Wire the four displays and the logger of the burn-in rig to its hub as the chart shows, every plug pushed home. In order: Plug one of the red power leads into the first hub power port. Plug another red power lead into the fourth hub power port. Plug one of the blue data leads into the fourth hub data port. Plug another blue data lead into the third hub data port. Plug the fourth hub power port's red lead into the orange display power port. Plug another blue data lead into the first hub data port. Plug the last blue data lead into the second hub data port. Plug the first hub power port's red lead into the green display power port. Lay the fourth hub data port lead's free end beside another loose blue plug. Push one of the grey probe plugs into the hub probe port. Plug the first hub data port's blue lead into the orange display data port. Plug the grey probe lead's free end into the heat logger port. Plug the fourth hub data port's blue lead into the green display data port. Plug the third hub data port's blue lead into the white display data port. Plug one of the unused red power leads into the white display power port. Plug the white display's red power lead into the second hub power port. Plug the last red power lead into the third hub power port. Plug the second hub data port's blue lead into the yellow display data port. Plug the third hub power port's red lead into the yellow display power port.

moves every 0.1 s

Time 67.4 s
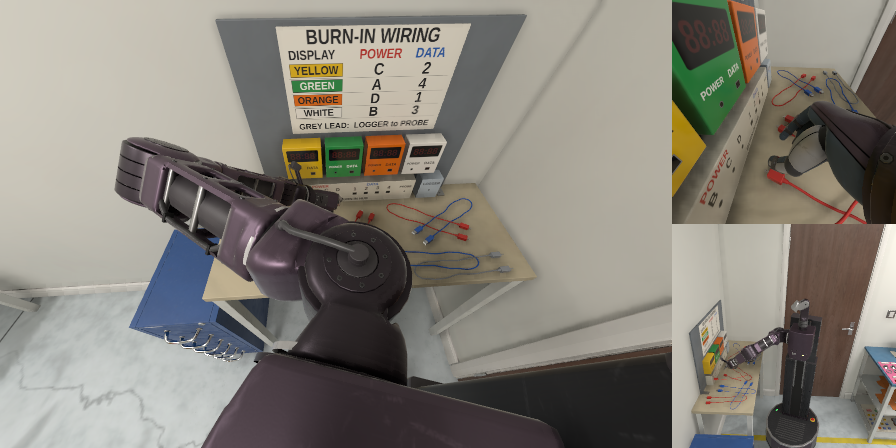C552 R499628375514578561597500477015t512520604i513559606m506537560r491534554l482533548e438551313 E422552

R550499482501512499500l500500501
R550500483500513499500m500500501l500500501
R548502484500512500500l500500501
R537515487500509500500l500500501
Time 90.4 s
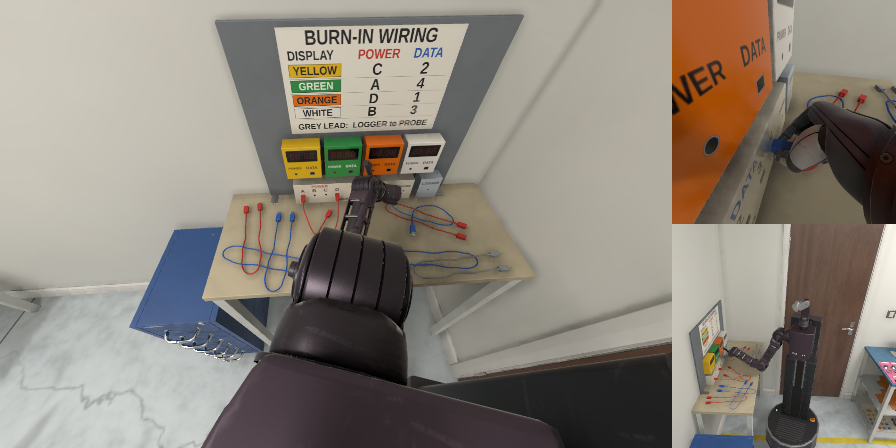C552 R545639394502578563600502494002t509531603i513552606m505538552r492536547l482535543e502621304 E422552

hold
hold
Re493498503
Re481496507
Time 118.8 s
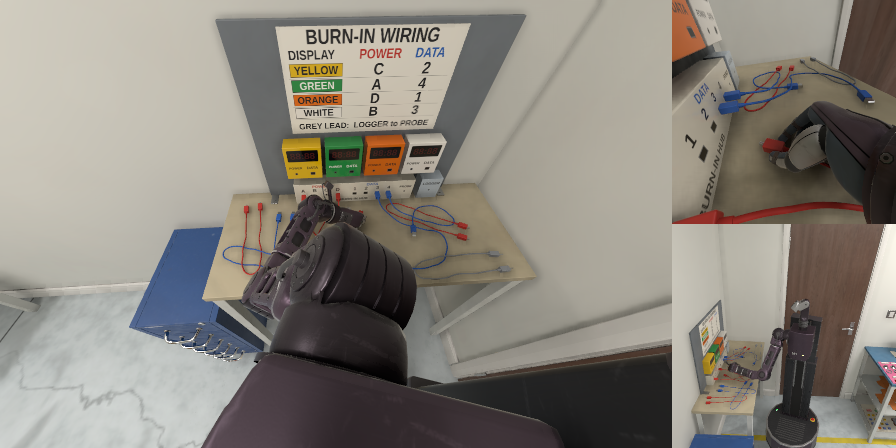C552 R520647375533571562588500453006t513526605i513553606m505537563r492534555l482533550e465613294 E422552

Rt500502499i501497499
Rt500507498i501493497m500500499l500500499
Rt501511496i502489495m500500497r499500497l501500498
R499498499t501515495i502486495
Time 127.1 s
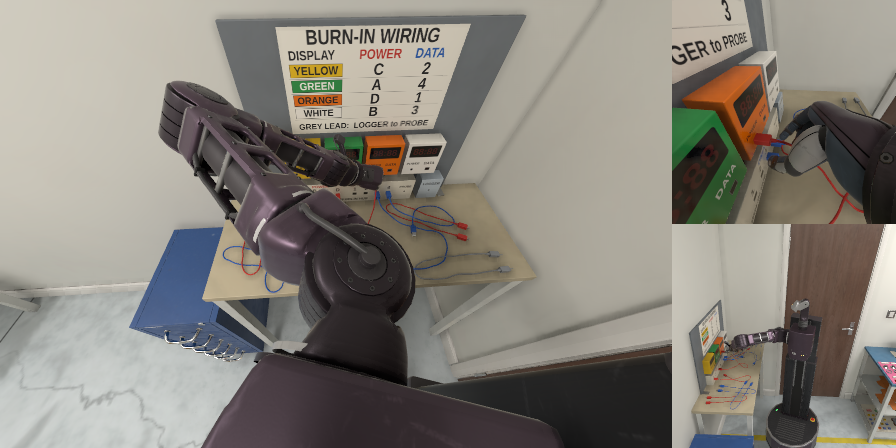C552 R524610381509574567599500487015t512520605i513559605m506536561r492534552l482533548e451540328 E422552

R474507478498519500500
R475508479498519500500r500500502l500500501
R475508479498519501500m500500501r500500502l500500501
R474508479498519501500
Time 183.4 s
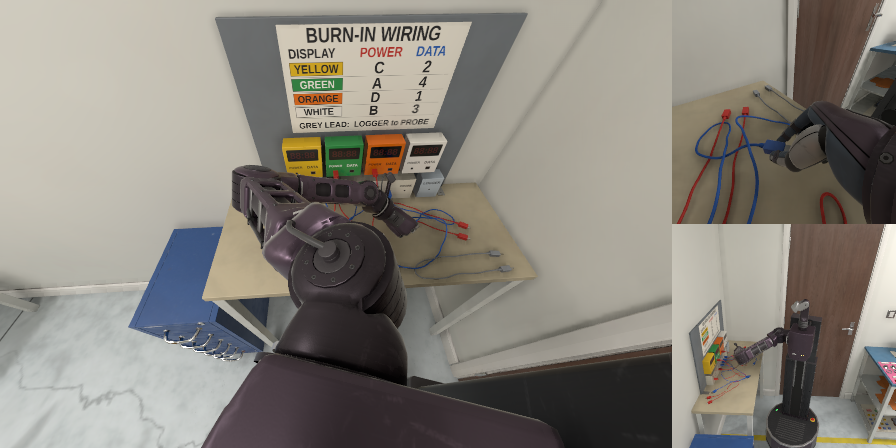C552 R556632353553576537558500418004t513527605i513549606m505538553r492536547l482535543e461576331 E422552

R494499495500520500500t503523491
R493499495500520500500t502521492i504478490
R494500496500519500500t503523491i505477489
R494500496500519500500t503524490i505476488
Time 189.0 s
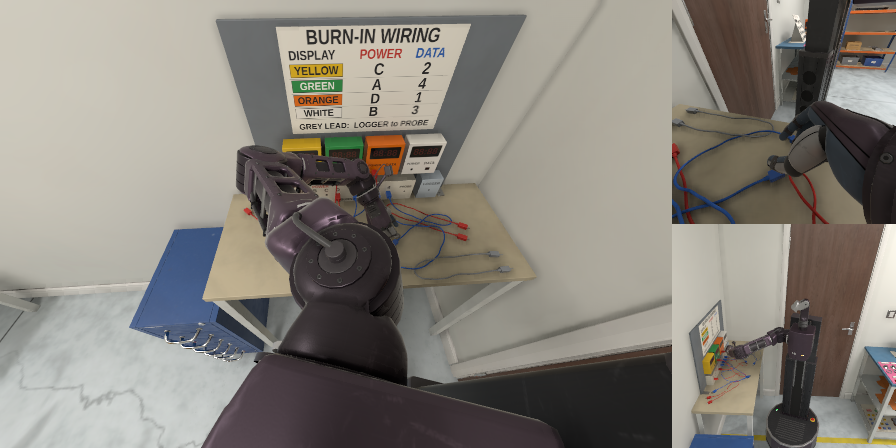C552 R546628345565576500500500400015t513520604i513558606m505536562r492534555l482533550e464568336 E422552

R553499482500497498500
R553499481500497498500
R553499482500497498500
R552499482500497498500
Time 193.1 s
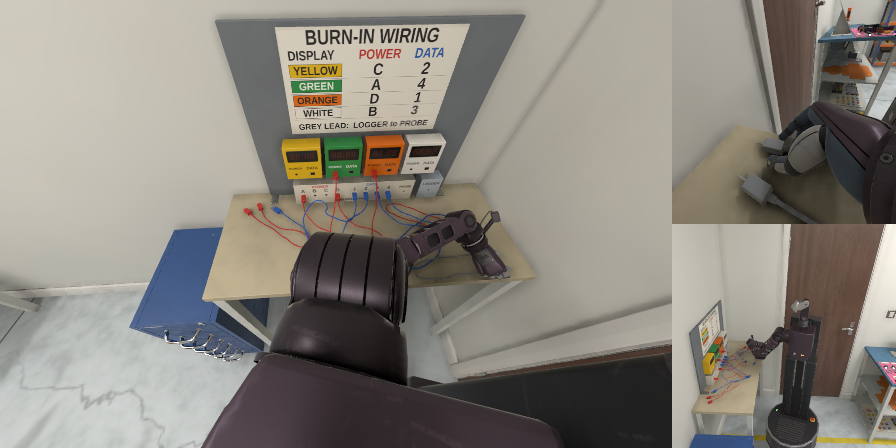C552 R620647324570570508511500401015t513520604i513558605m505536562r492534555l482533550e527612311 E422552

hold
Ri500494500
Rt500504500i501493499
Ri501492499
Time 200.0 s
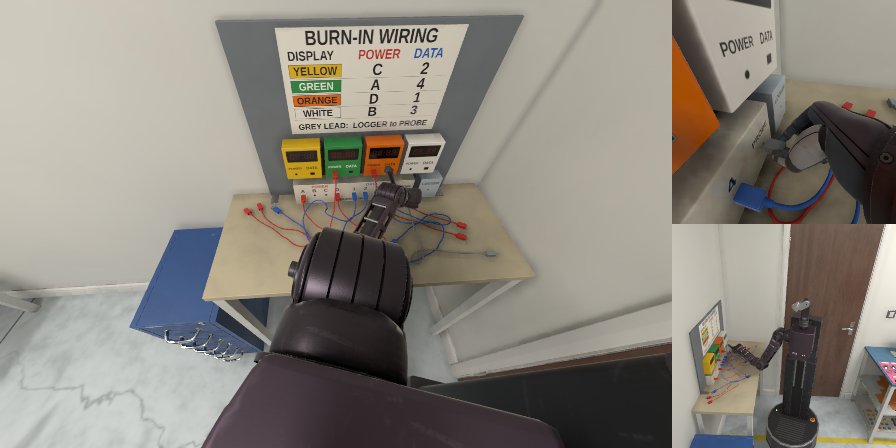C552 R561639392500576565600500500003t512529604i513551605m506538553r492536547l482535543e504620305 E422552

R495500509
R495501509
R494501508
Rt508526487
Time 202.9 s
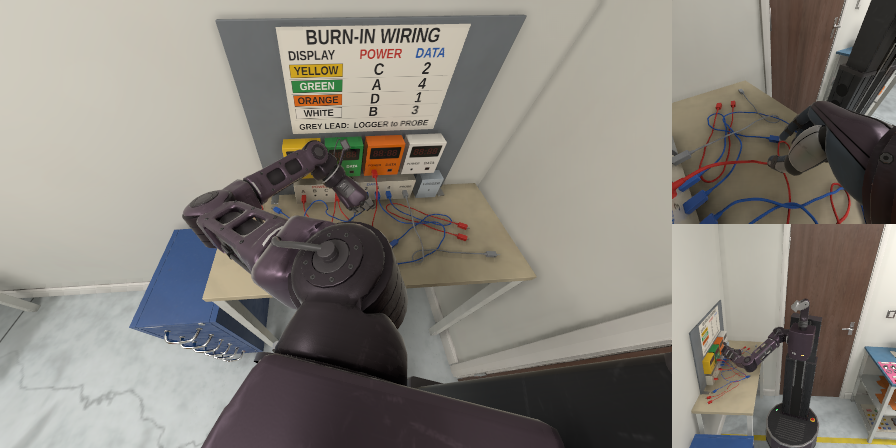C552 R522616360553580528547500412015t512520605i513559605m506537562r492534556l482533550e445577315 E422552

R475508483499520502500e496474509
R476508483499519502500e498473510
R476508483499519502500e500474510
R476508483500519501500e503472513
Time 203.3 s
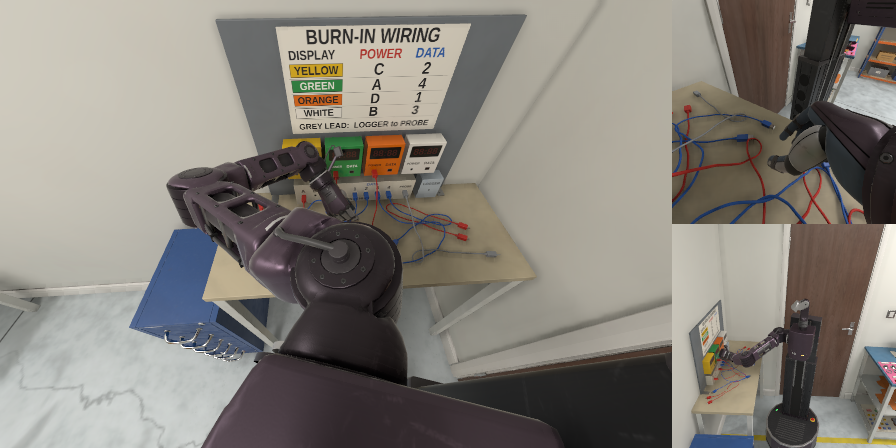C552 R512619353557581512521500402015t512520605i513559605m506537562r492534556l482533550e444566318 E422552

R476508483500520501500e507467517
R477508483500520502500e511467519
R477508483500520502500e512470516
R477508483500520502500e512476515
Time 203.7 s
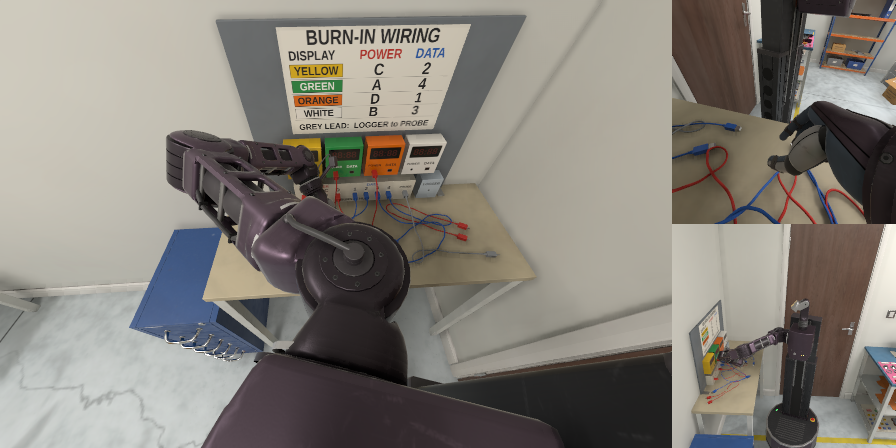C552 R501623346557582496492500400015t512520605i513559605m506537562r492534556l482533550e447553324 E422552

R477508483500519502500e513480513
R477509483500519502500e514484513
R478511483501519501500e516486514
R482522486501516501500e519496516
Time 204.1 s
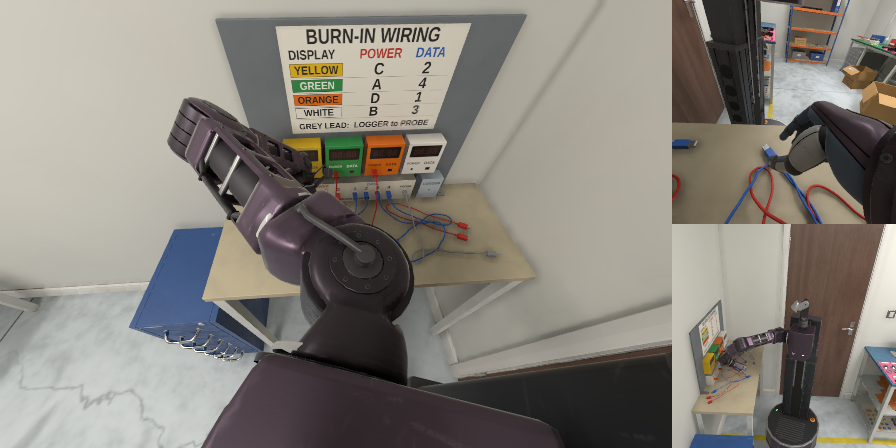C552 R491627338552583481465500406015t512520605i513559605m506537562r492534556l482533550e452545330 E422552

R487532490500511501500
R493531495500506501500
R498522497
R500512498501501501500e506507504
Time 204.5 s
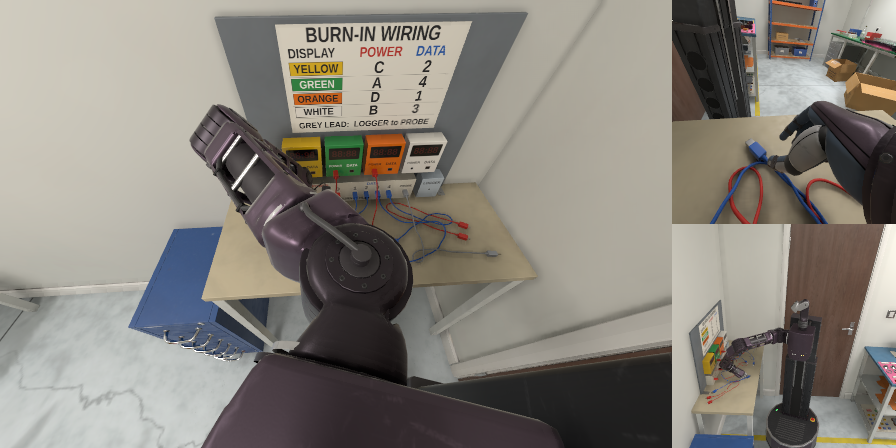C552 R488638336549583475456500410015t512520605i513559605m506537562r492534556l482533550e456551333 E422552

hold
hold
hold
hold
hold
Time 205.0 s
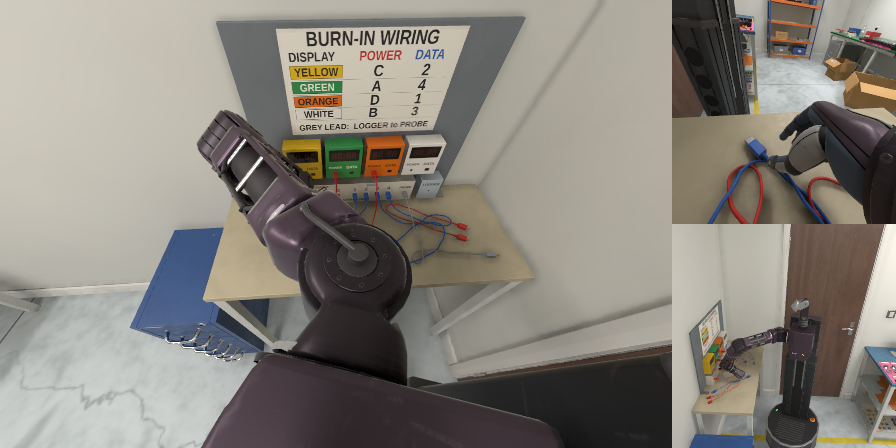C552 R488641336549584476455500411015t512520605i513559605m506537562r492534556l482533550e457553334 E422552

hold
R501499498
hold
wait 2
R506504497
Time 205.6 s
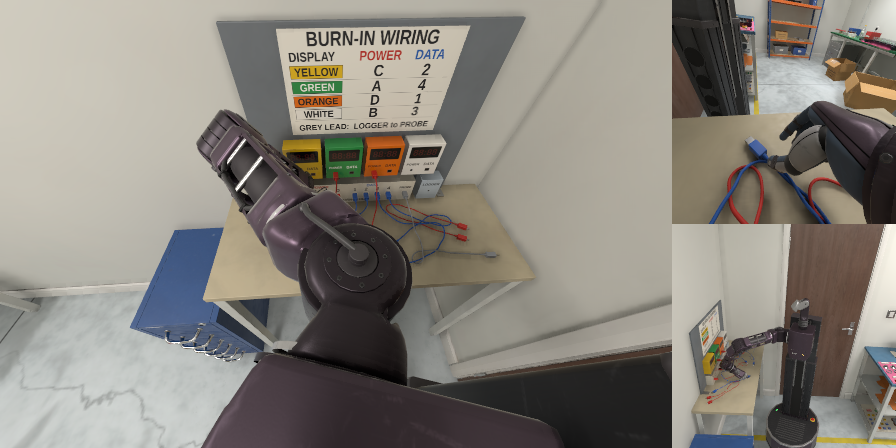C552 R488641335549584476455500410015t512520605i513559605m506537562r492534556l482533550e457553334 E422552

R511509494500499500500
R515512492
R514512493500499500500
R510512495
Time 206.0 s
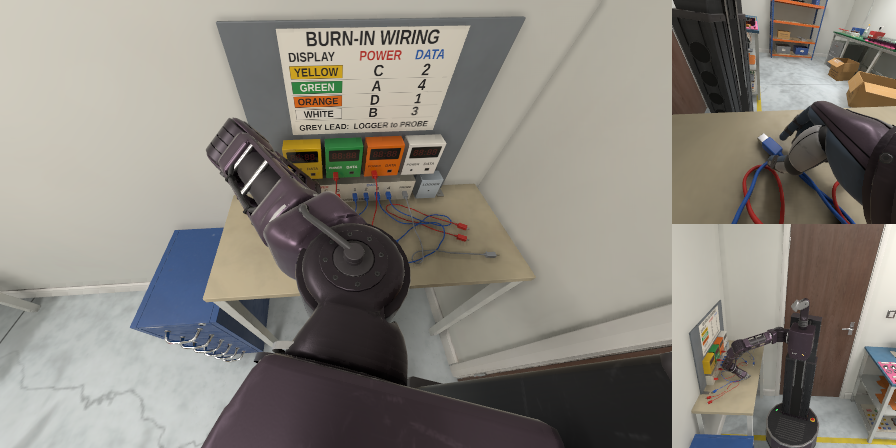C552 R494646333549584476457500410015t512520605i513559605m506537562r492534556l482533550e459556335 E422552

R505510496
R502506498
hold
R502502498t499499500
R502502498500500501500t498499500
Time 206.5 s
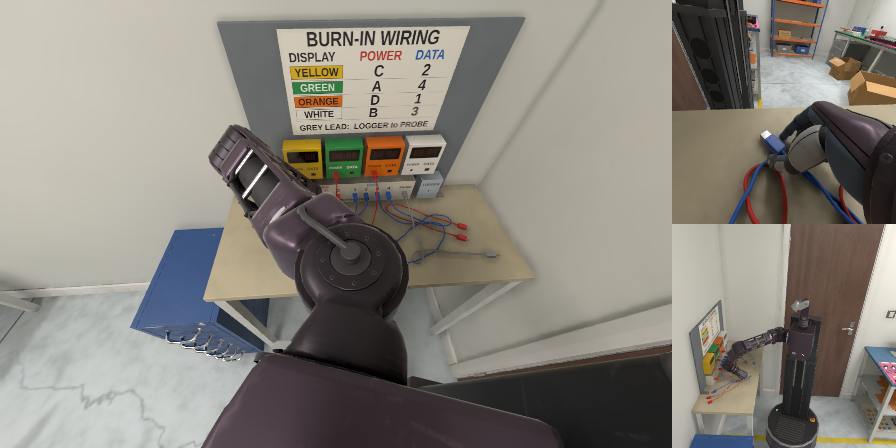C552 R494648333549584477457500410015t514521605i513559605m506537562r492534556l482533550e459559335 E422552

hold
R502502499t498499500
Rt498504500i500495500
R502501499
Rt498504500i500494500
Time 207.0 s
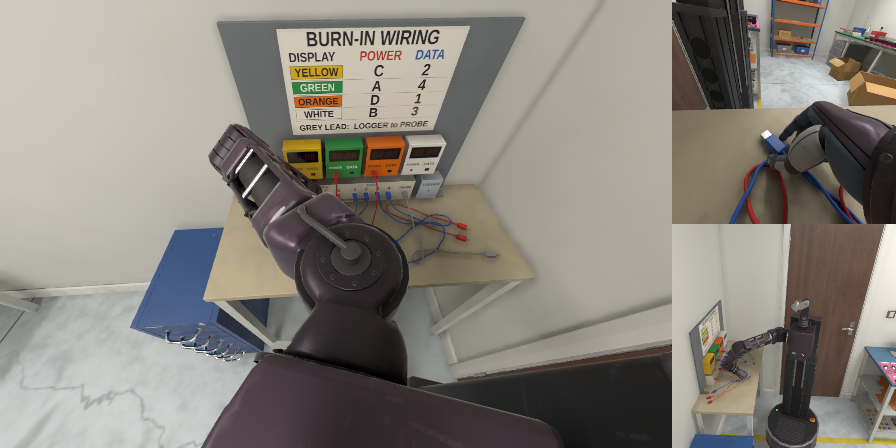C552 R494648333549584477457500410012t514522605i513556606m506537562r492534556l482533550e459559335 E422552

Rt499505500i501494500
Ri501494500
Rt499505500i501493500
R501501498t499505499i500494499
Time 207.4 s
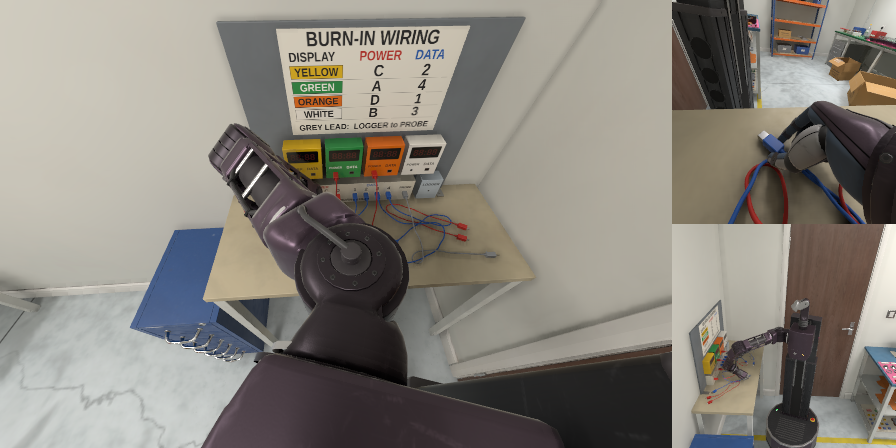C552 R494648333549584477457500410009t514523605i513552606m506537562r492534556l482533550e459559334 E422552

Rt499511497i501489496m500500498r500500498l500500498
Rt500517495i502485494m500500497
Rr500500497
Rm500500497l501500498
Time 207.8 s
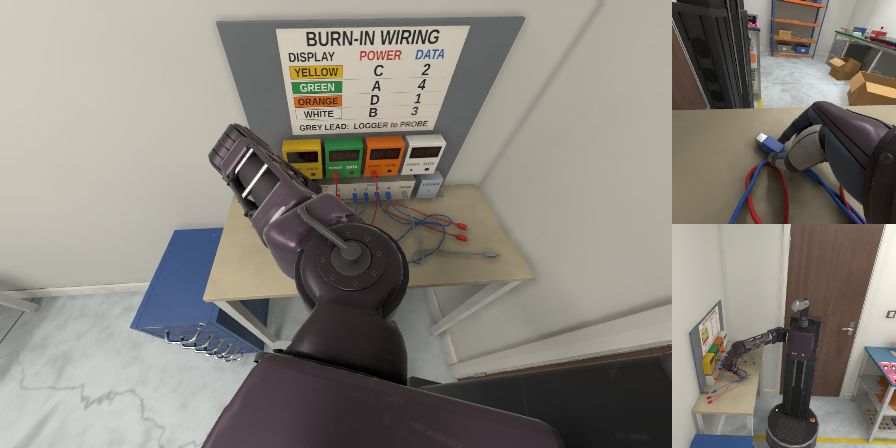C552 R494648333549584477457500410006t514524605i513548605m506537560r492534554l482533548e459559334 E422552

R500500498t501519494i503485494r500500498
R500491498t501525491i504479491m500500497r500500498l501500498
R500480498t501526491i504478490r500500498l500500498
R500466499t502525491m500500497r500500498l500500498
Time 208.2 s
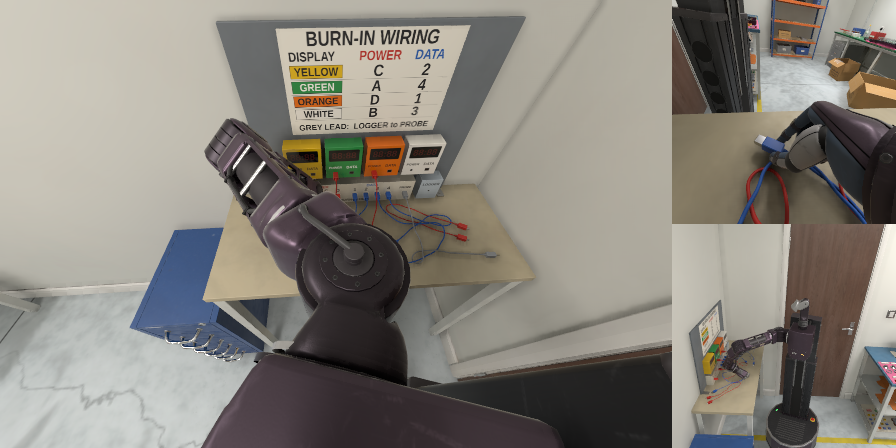C552 R494644332548584477457500410004t511526605i514549606m506537557r492534551l483533546e458555334 E422552

R502457500500498500500r500500498l500500498
R506460505500491500500
R511470509500484499500i504477489m500500498r500501498l500501499
R514480512499481499500
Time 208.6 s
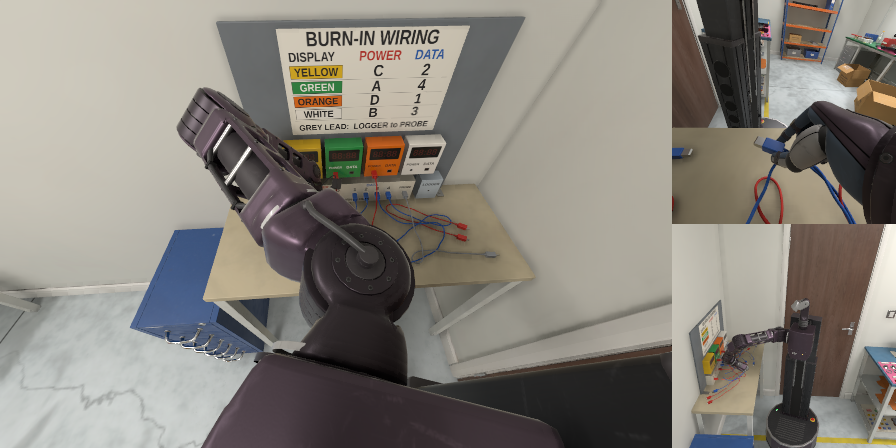C552 R497629335551585483468500405004t510526605i514549606m506537554r492534549l483533544e454543331 E422552

R515487513499480499500
R515491514500479499500
R515492513500479499500m500501499r499501499l500501499
R515492512500480500500
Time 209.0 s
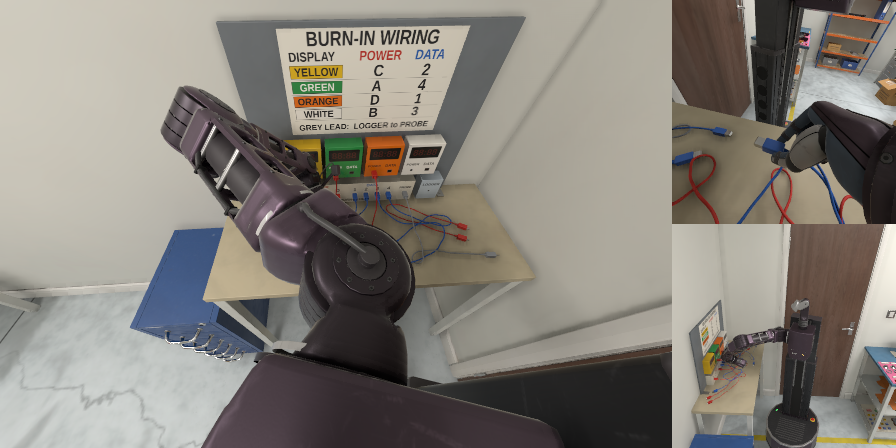C552 R503624341554584498497500400004t510526605i513549606m506537553r492535548l482534544e451542328 E422552

R515492512500480500500
R515492513500480500500
R515492513501480500500
R515492512501480500500
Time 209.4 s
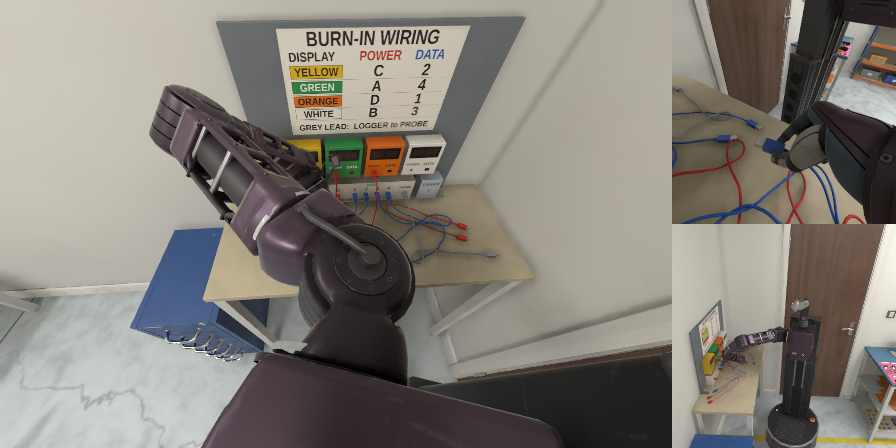C552 R510621348552584514525500403005t510526605i513549606m506538553r491535547l482535543e449541326 E422552

R515492512500480499500
R515492512500480499500
R516492512500480500500
R516491513501480500500
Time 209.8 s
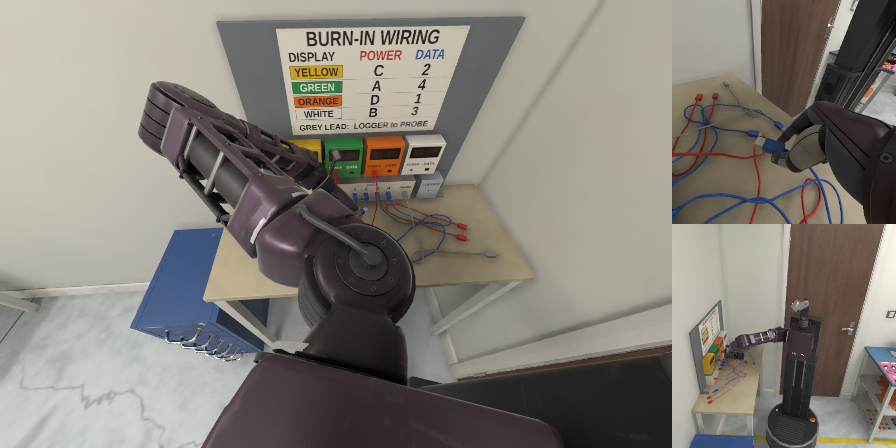C552 R516618354546584528552500415005t510526605i513549606m506538553r491535547l482535543e448539324 E422552

R516492513501480500500
R516492513500480500500
R516492513500480499500
R516492513501480499500
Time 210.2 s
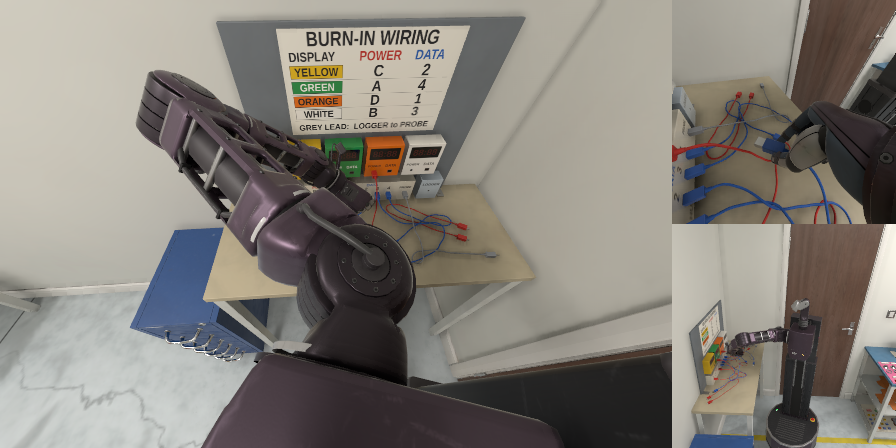C552 R522615360536584540575500433005t510526605i513549606m506538553r491535547l482535543e449536325 E422552

R516492513501480500500
R517493513500480500500
R517494513500480500500
R517494513501480500500
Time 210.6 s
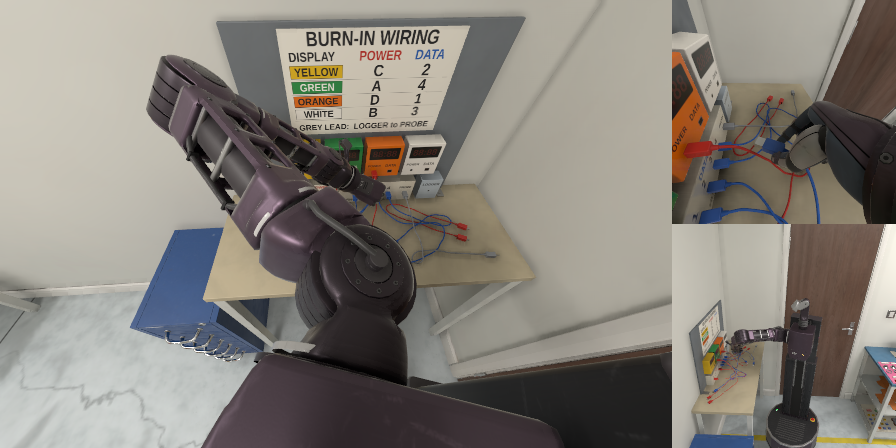C552 R529612367523584549591500458005t510526605i513549606m506538553r491535547l482535543e453533328 E422552

R516495513501480500500
R516496513500480500500
R517497514500480500500
R517497514501480500500
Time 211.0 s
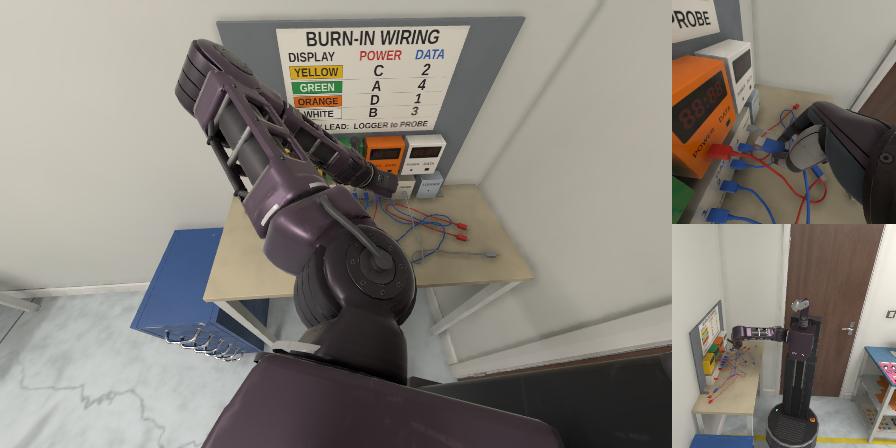C552 R535611373508584553599500486005t510526605i513549606m506538553r491535547l482535543e462531334 E422552

R517497514501480500500
R516498514500480500500
R517499515500480500500
R515503516501482500500
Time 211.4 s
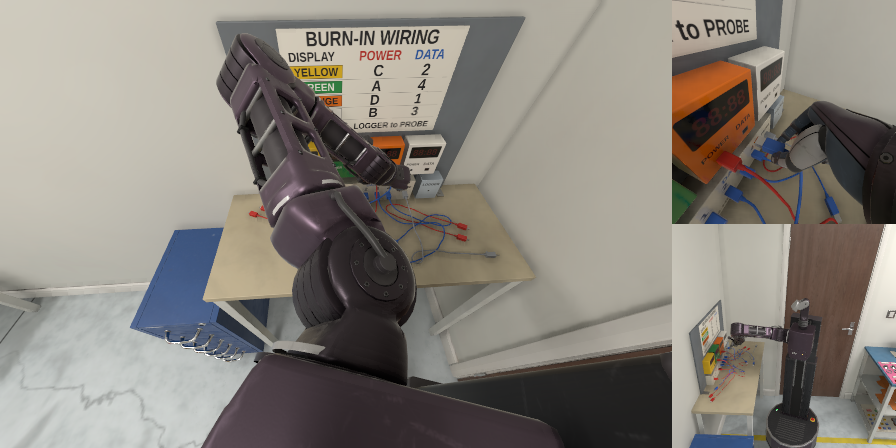C552 R541610380492584553599500515005t510526605i513549606m506538553r491535547l482535543e473531340 E422552

R513508517501484500500
R507511514501490500500
R502512510
R499507504
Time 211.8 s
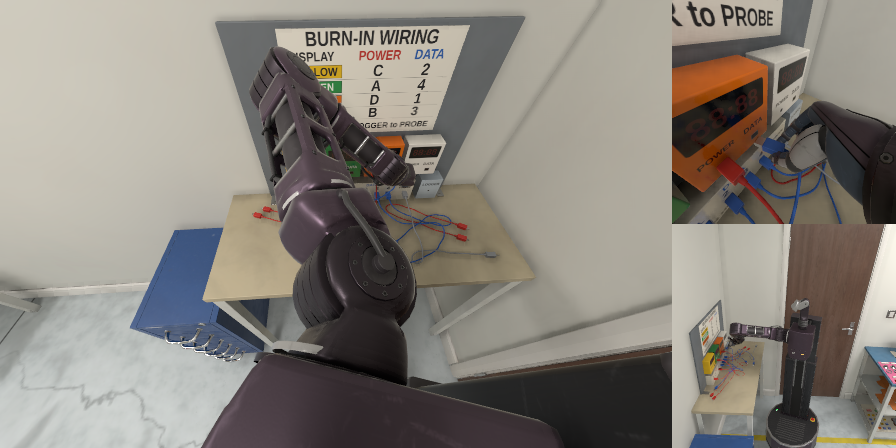C552 R544615385484584552595500530005t510526605i513549606m506538553r491535547l482535543e480536344 E422552

R499502501
hold
hold
R500499499500501500500
R500499498501506501500
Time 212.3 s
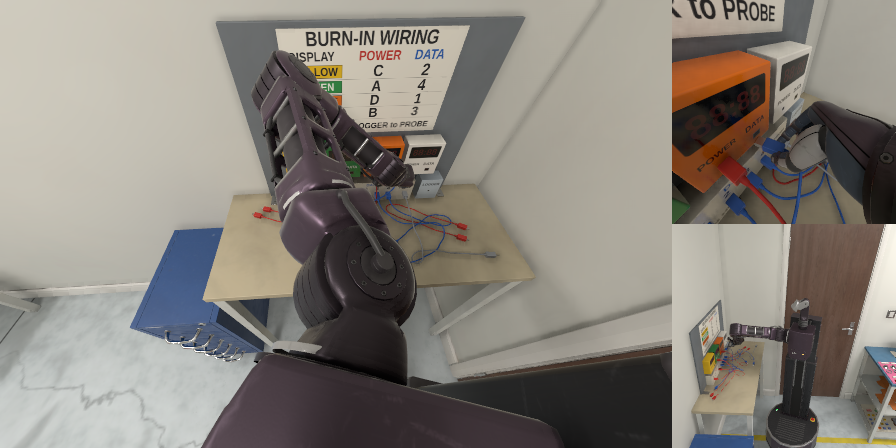C552 R545616386484584552596500529005t510526605i513549606m506538553r491535547l482535543e481537344 E422552

R499498497502511501500
R499498497503514501500
R499498497503513501500
R499499498501508501500
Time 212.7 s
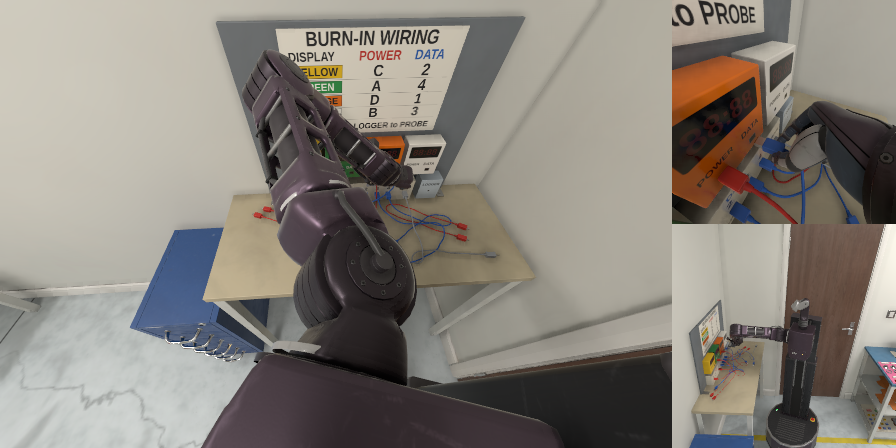C552 R545615385492582557599501512005t510526605i513549606m506538553r491535547l482535543e477536343 E422552

R500499499500503501500
hold
hold
R499499502501500500500
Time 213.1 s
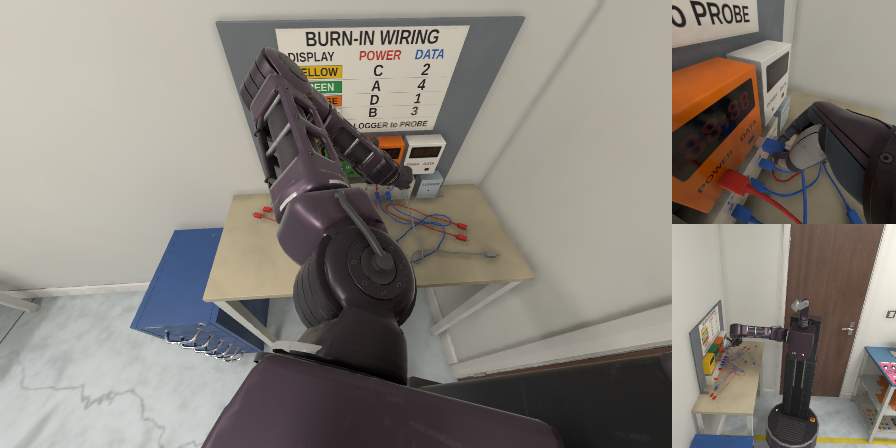C552 R545615385493582557600502509005t510526605i513549606m506538553r491535547l482535543e477535343 E422552

R498499505502499499500
R498500507
R499500506
R499499503
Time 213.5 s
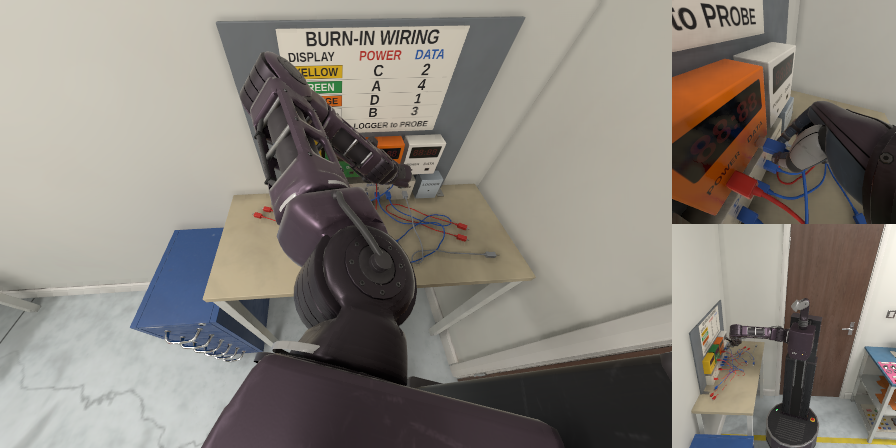C552 R545615388493581559599501510004t509526604i513549606m506538553r491535547l482535543e477537343 E422552

hold
Rt507524491r500501499
hold
hold
R499500499
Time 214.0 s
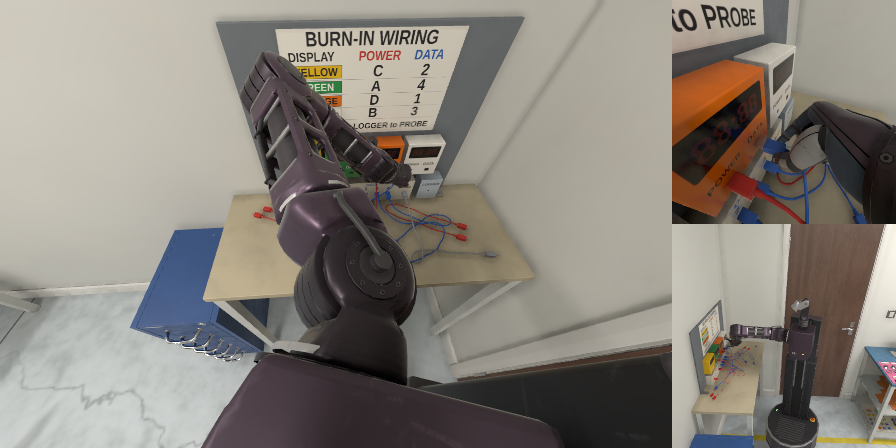C552 R544615388493581559600501510004t509526604i513549606m506538553r491536547l482535543e477537344 E422552

R499500497
R500500496
R500499495
R501499495
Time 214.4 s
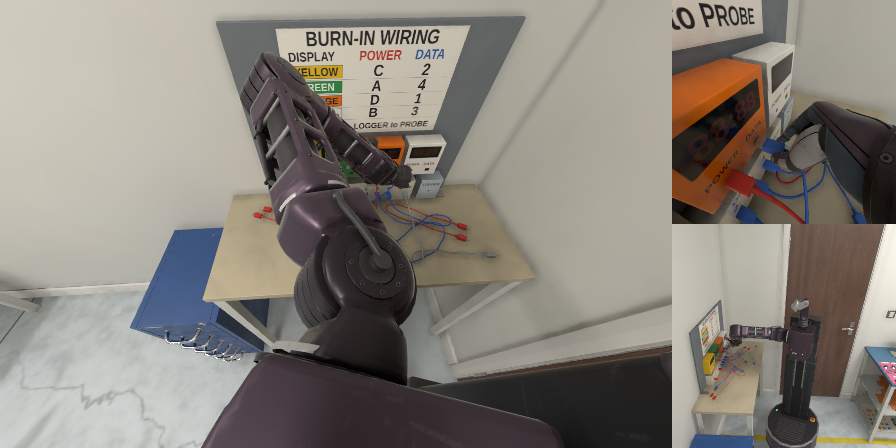C552 R545615387493581559599501510005t510526605i513549606m506538553r491536547l482535543e477537343 E422552

hold
hold
hold
hold
hold
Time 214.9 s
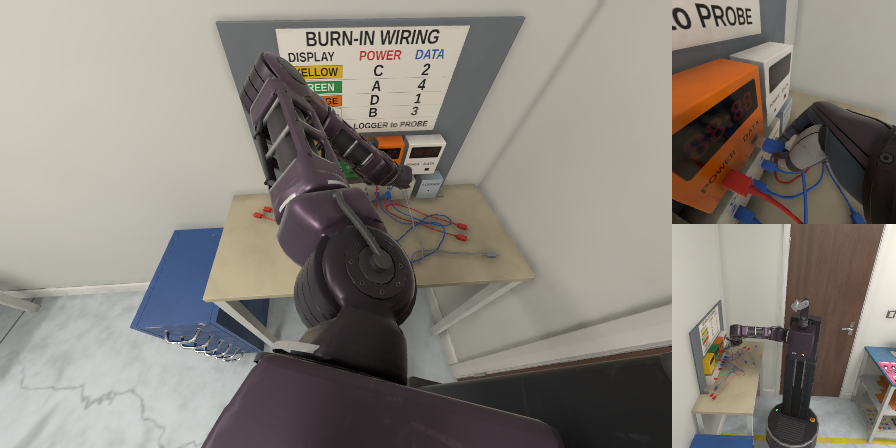C552 R545615386493581559599501510005t510526605i513549606m506538553r491536547l482535543e477537343 E422552

R499498499499501501500
R498497500499502501500
R498498502500501501500
R499499503
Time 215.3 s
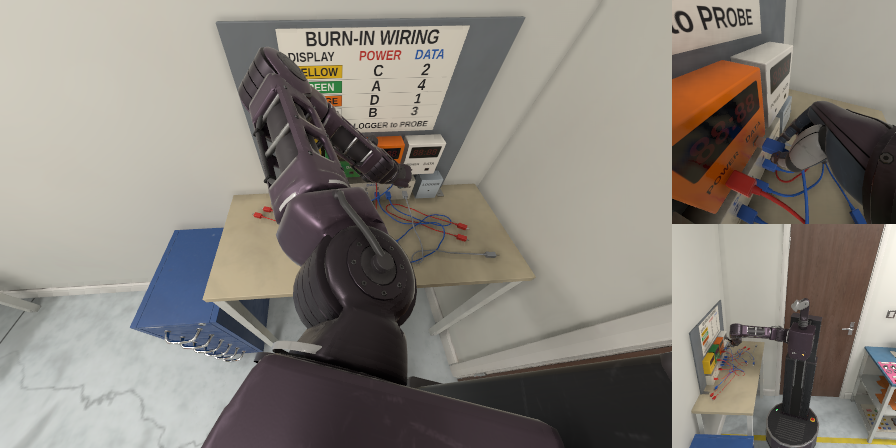C552 R544614387493581558600503509005t510526605i513549606m506538553r491536547l482535543e477535343 E422552

R499500503
R499500503
hold
R499499502
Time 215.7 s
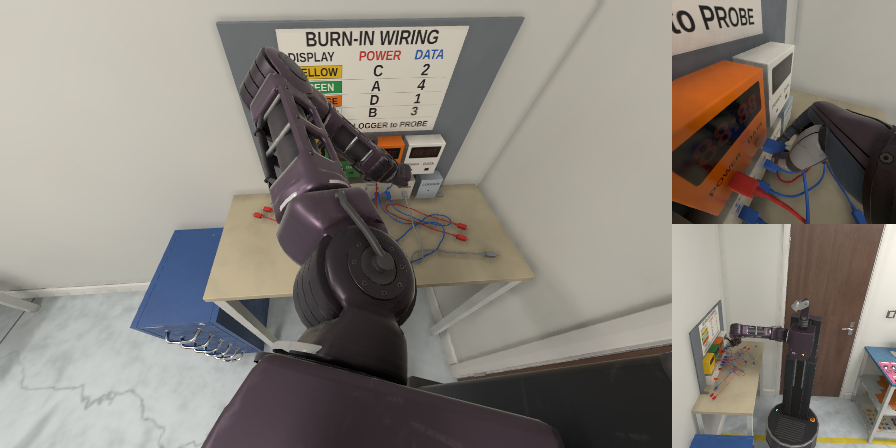C552 R544615388493581558600503508005t509526604i513549606m506538553r491536547l482535543e477535343 E422552

hold
hold
hold
R499500500
R499500497
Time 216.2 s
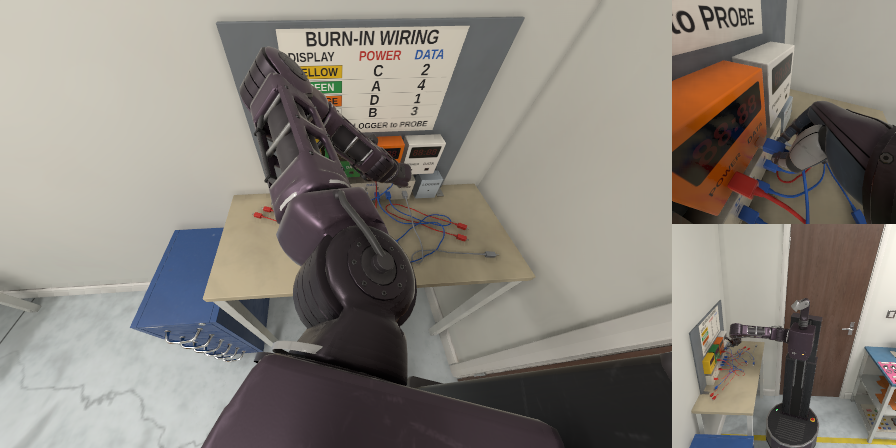C552 R544615388493581558600503508005t510526605i513549606m506538553r491536547l482535543e477535343 E422552

R500500496
R500499495
R500499495
hold
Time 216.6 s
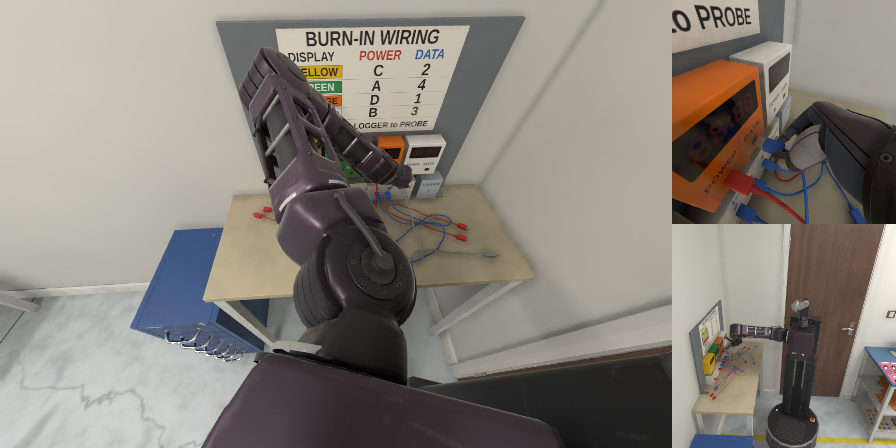C552 R544615386493581558600503509005t510526605i513549606m506538553r491536547l482535543e477535343 E422552

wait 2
R500499499
hold
R500500499
R501501500500499500500
R502502501
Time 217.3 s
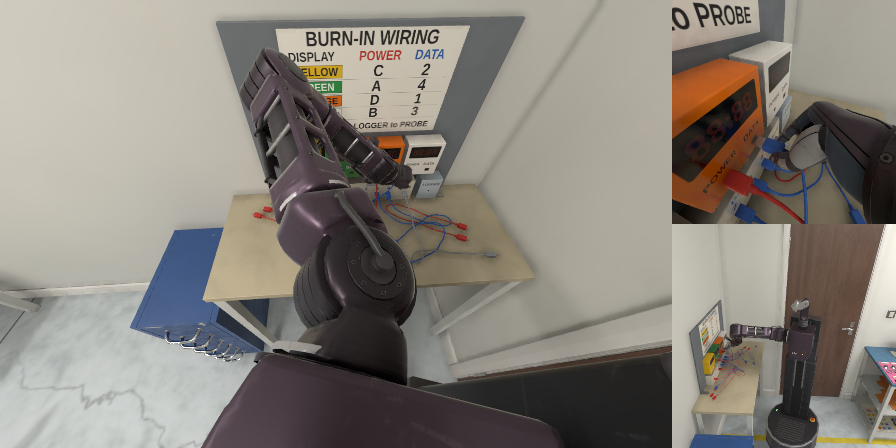C552 R545615386492581558600503509005t511526605i513549606m506538553r491536547l482535543e477536343 E422552

R501501502500499499500
R499500503
R498499504
R499499503
